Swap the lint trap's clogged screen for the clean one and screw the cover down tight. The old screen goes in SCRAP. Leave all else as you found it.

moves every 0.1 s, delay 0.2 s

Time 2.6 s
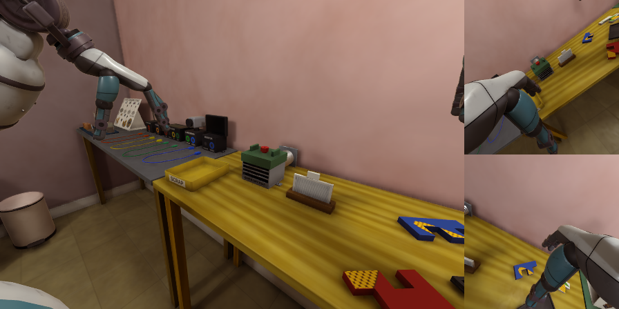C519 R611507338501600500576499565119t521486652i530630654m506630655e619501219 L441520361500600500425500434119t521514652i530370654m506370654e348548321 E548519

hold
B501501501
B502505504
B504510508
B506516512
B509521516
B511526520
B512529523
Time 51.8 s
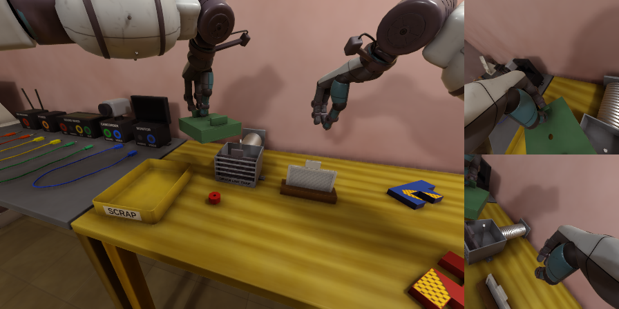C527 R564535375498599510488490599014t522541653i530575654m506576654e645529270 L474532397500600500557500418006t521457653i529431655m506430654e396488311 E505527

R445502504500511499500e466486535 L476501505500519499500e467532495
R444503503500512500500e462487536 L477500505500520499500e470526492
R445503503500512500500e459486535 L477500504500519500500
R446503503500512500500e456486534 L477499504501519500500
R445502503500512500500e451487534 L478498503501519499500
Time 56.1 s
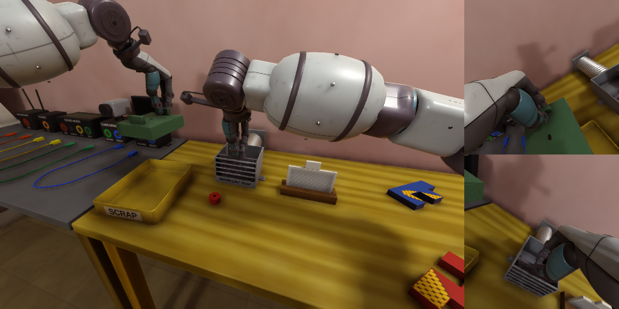C527 R504558379503599510533490594003t522546653i530569654m506570654e600525308 L443532404500600500468500405006t521457653i531432655m506429655e362513298 E505527

R499477500t502517494i500491496m500495497
R500470500m500495498
R500467499i500490497e496482498 Le500501500
R500465499e497480497 Lt505475491
R499465500e494480498 L499499499
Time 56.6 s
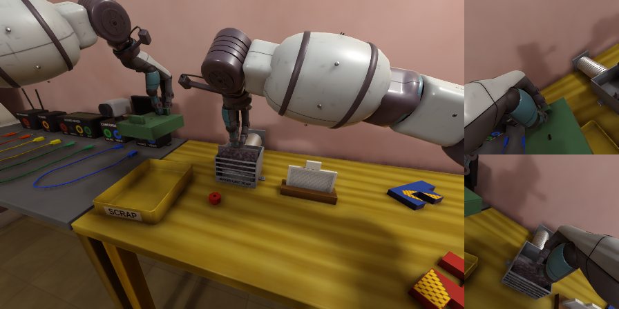C527 R504547379504599510533490594003t522546653i530569654m506570654e599520308 L443532404500600500468500405006t521457653i531432655m506429655e362513298 E505527

R499461500e493480498 L492499500
R496459500e491478498 L484499501
R479467501502499499500e478482504 L472500502
R458483503504498499500e465488510 L464500503
R444495505505498498500e457491512 L459501505
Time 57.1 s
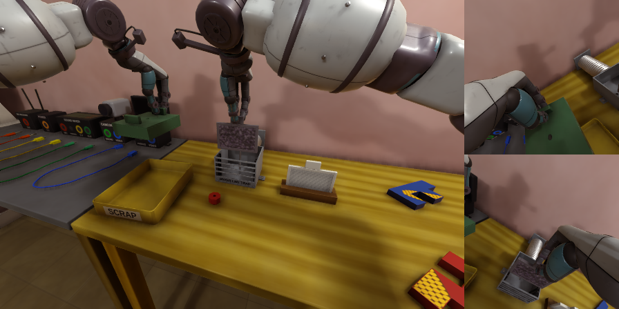C527 R502529379503599510533489594003t522546653i530569655m506570655e596511307 L439532405500600500468500405006t521457653i531432655m506429655e360513297 E505527

R442500506506498498500e454490511 L458501506
R443501505506497498500e453493510 L459499505
R444499504506497499500e453494508 L460498504
R444501503506497499500e452497507 L460500504
R443501505506498499500e451498505 L460500505
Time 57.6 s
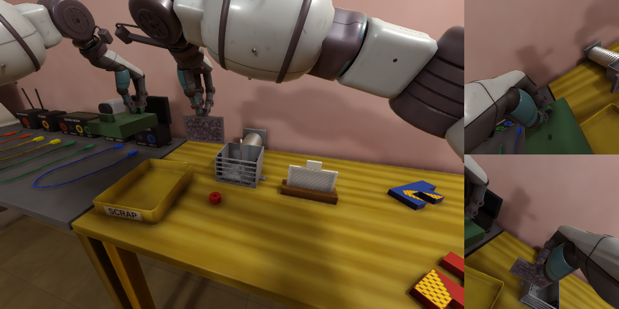C527 R475527383506598519528480594003t522546653i530569655m506570655e575505313 L418532407500600500468500405006t521457653i531432655m506429655e355516291 E505527

R444505505506498499500e452499503 L459501505
R448510504505498499500e455493499 L460500504
R461521503504498499500e469492497 L461499504
R475528502503498500500e483499499 L462498504
R489530501e493509503 L469499503
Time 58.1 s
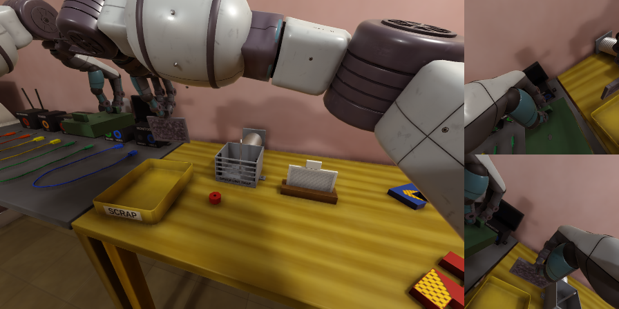C527 R447529386508596528524471593003t522546653i530569655m506570655e549503315 L398532410500600500468500405006t521457653i531432655m506429655e351518287 E505527

R496524501e499512504 L479500503
R500513500e502506502 L490500502
R501504500501500500500 Lt506475491
R501500499
R500500499500500500500
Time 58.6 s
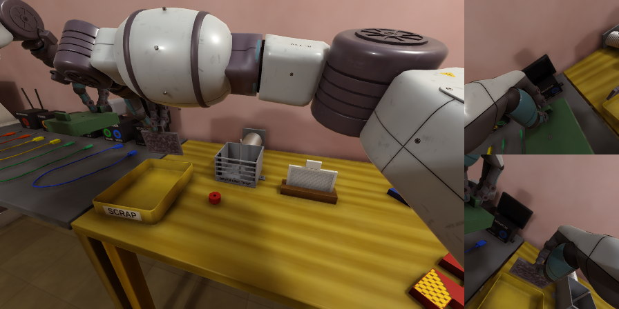C527 R442541386507595530523469592003t522546653i530569655m506570655e544505316 L385532411500600500468500405006t521457653i531432655m506429655e349519286 E505527

hold
hold
hold
hold
R502506498
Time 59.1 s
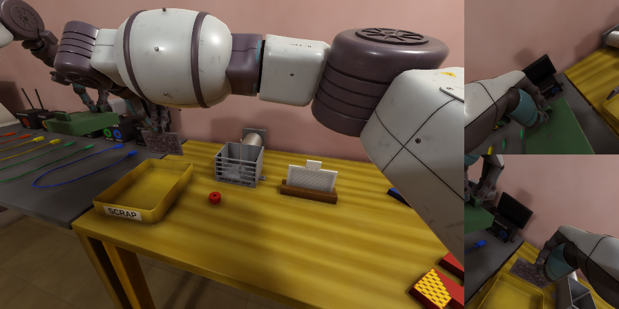C527 R442541387507595530523469592003t522546653i530569655m506570655e544505316 L385532411500600500468500405006t522457653i531432655m506429654e349519286 E505527

R504513497501500500500
R504518498
R503517499501500501500
R501515499
R501514499e503507502
R500513500e501504501
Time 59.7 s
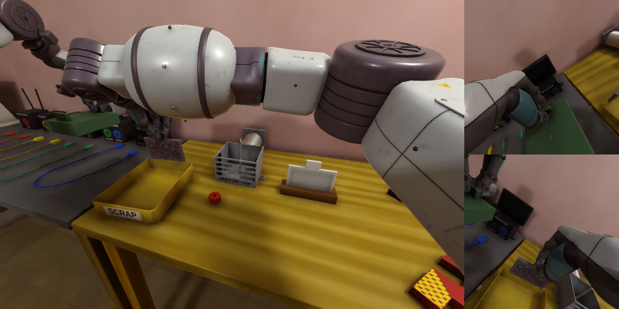C527 R443547386507595531523468592003t522546653i530569655m506570655e546509317 L385532411500600500468500405006t522457653i531432655m506429654e349519286 E505527

R500513500e501504501
R499513500e499507502
R500513500e501508502
R500513500e500508502
R500512500e501505501
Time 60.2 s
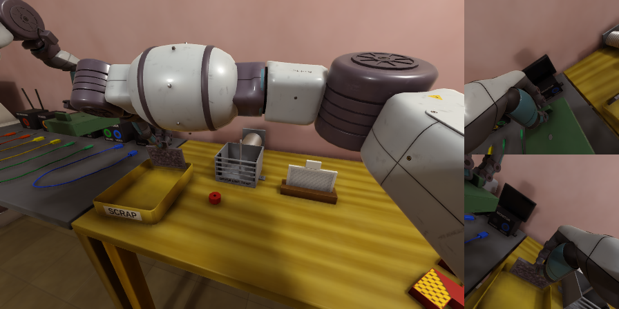C527 R444554386507595531523468592003t522546653i530569655m506570655e547512318 L385532412500600500468500405006t522457653i531432655m506429654e349519286 E505527

R500506500
R500502499
hold
Lt506475491i498519492m500505498
hold
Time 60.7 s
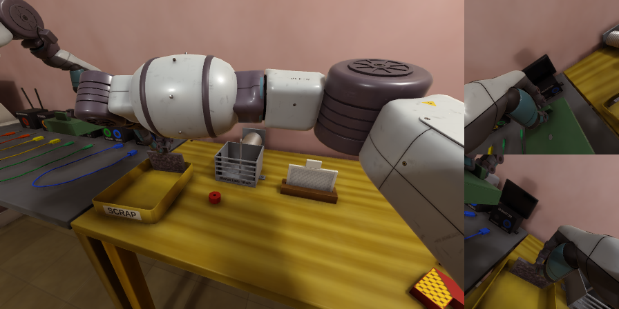C527 R444558385506595531523468592003t522546653i530569655m506570655e547514318 L385531411500600500468500405006t522457653i531432655m506429654e349519286 E505527

hold
R500502499499500499500t501508498i500494498m500497499
R499502496t500499500i500499500m500499500
R498504491i500501500m500501500
R497507487499500500500
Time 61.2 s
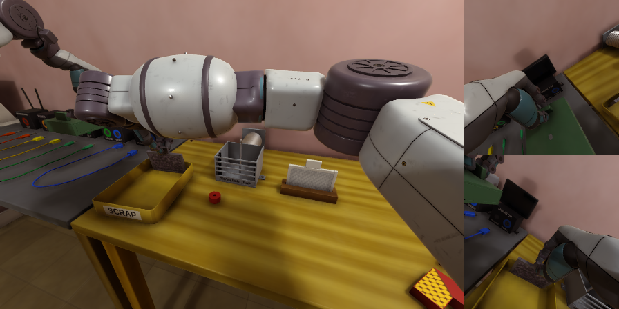C527 R443558385507595531523468592003t522546653i530569655m506570655e547514318 L385531411500600500468500405006t523457653i532432655m506429655e349519286 E505527

R496510484t500500499i500501500m500502500
R496512483i500501500m500502500
R496514483t500496500i500506500m500506500e496504501
R496516484t500491500i500511499m500508500e496504501
R497517487t500488500i500513499m500510500e497505501
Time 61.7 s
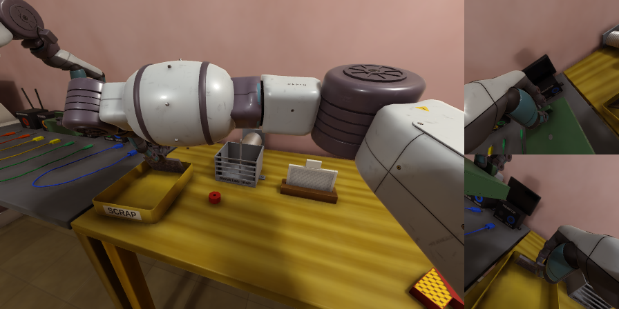C527 R442563378507595530523469592008t521543653i530571655m506572655e546516319 L385531411500600500468500405006t523457653i532432655m506429655e349519286 E505527

R498518489t500489500i500511500m500510500
R498517492 Li497520491
R498515495i500502500
R499514496
R500513496
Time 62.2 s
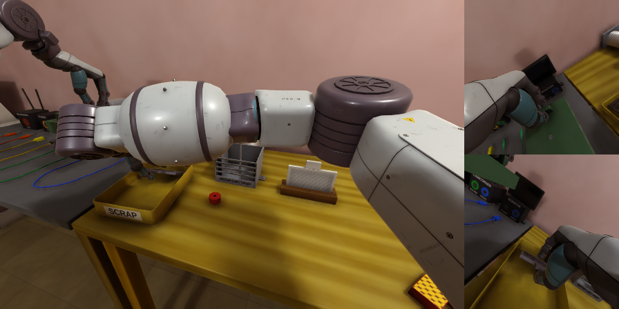C527 R440571372507595530523469592035t521530653i530586655m506585655e545520320 L385532412500600500468500405006t523457653i532432655m506429655e349519286 E505527

R499510495
R499507495e498500500
R498504494496500501500
R499502495493500501500
R499501496491500502500t500501500
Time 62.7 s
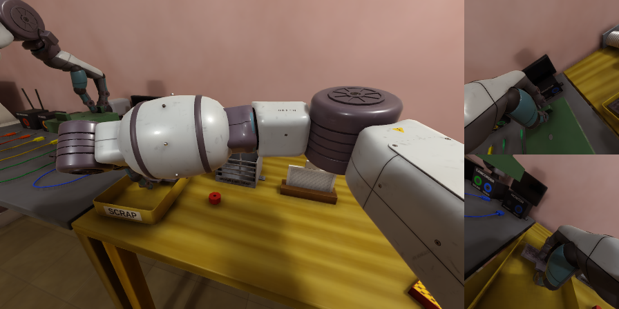C527 R440577370507595530523470592037t521529653i530586654m506586655e545522320 L385532411500600500468500405006t522457653i531432655m506429655e349519286 E505527

R500501497491500502500
R500500498494500502500
hold
hold
hold
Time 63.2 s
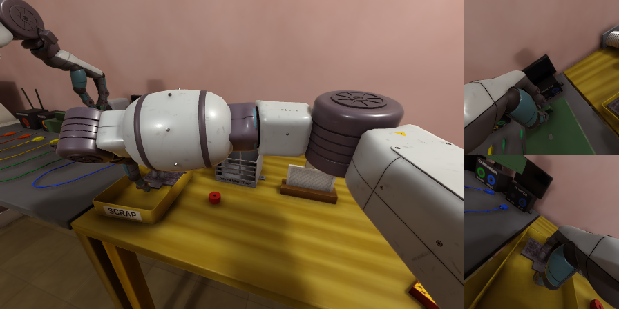C527 R439578367504598517524482596036t521530653i530586654m506586655e546525321 L385532411500600500468500405006t522457653i531432655m506429655e349519286 E505527

hold
hold
hold
R501501501
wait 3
R500491500t500503500i500498500m500496499
R500481500t500501500i499500500m500499499e498487498
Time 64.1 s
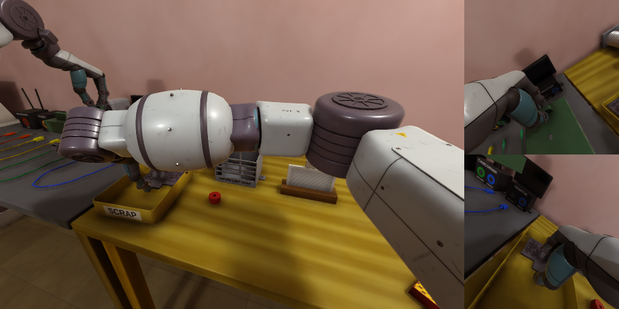C527 R439578368504598517524482596036t521530653i530586654m506586655e546525321 L385532411500600500468500405006t522457653i531432655m506429655e349519286 E505527

R500467500t500506499i500497499m500497499e499481497
R500456499t500501500i500498500m500498500e499473495 Le500500500
R502448500t500502500i500499500m500500501e501457490
R507444500t501507499i500496500m500498500e506453488
R522455498499500500500t500500501i500499500m500499500e519468491
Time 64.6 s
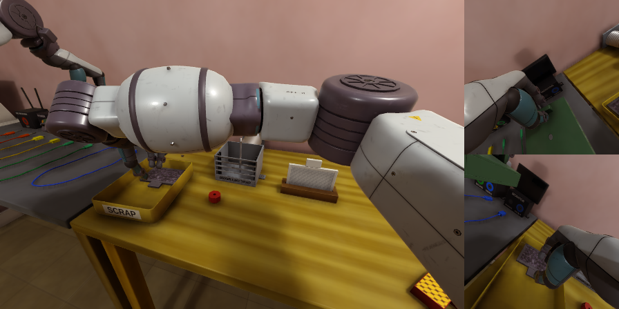C527 R439563367504598517524482596029t521534653i530583654m506583654e546512318 L385532411500600500468500405006t522457653i531432655m506429655e349519286 E505527

R537466499499501500500t500501500i500499500e533482494
R551482499t499497501i500501501e545491495
R556494498498501500500e554500495
R558499497498501500500e555502493 L500499500
R557500496498502500500t500499500e553503491
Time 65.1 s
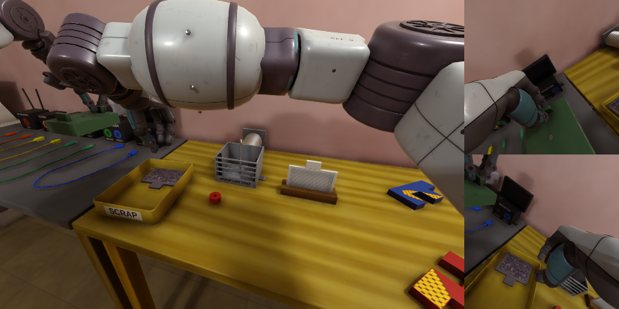C527 R456546366504599517524483595027t522535653i530582655m506582654e565503314 L385532412500600500468500405006t522457653i531432655m506429655e349520286 E505527

R557500497e552502488
R557500497499501500500e552505486 L501500500
R558501497499501500500e552505483 L508500499
R558501497498502500500e551506481 L517500498
R557500497e548506479 L528499497
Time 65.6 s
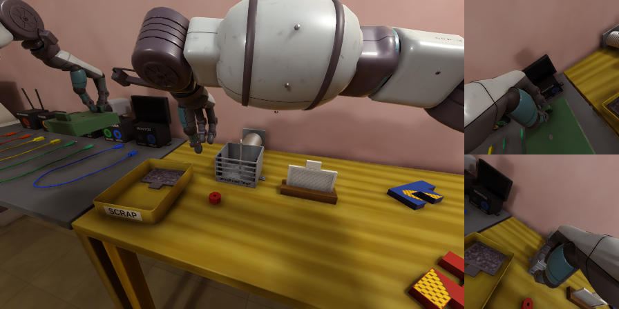C527 R486545364504599515527485595028t521534653i530582655m506582654e593505307 L386532411500600500468500405006t522457653i531432655m506429655e349520286 E505527

R557500497498501500500e549507476 L536500496
R557500497499501500500e548509474 L540500496
R558499498499502500500e545507472 L540499495
R558500497e544510470 L540499495
R557499497499501500500e544510467 L540499495
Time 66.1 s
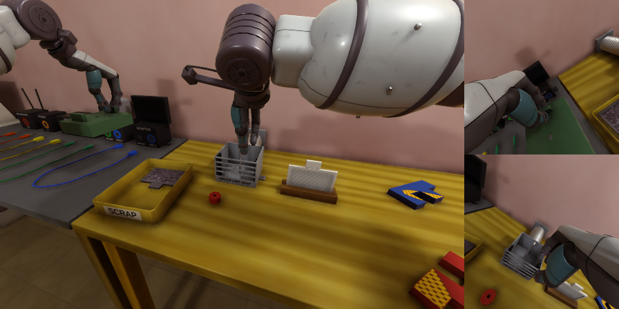C527 R515546362503599513529487595028t521534653i530582655m506582654e618510293 L402532410500600500468500405006t522457653i531432655m506429655e351518288 E505527

R557500497498501500500e541510466 L540500495
R557500497499502500500e538510465 L541499495
R555502497499502500500e535513466 L540500495
R549505497e531512467 L540500496
R532510498 L539500496
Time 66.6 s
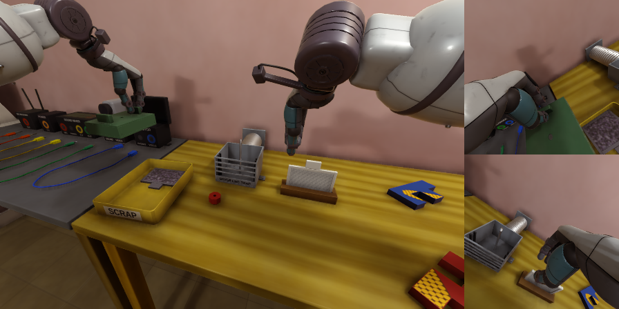C527 R542546360503599511531488594028t521534653i530582655m506582654e635514279 L421532407500600500468500405006t522457653i531432655m506429655e355516292 E505527

R515515499 L538501496e512492510
R504511501 L531500497
L522500498
R499501500 L511500498
hold
